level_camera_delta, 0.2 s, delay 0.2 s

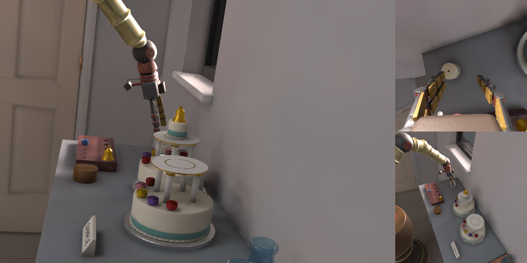R -86 379 1640, 28 94 19, 2 19 -98, 78. Base. Camera 509, 3 22 97, 99 -15 0

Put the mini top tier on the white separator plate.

R522520550481481521500 B500500500
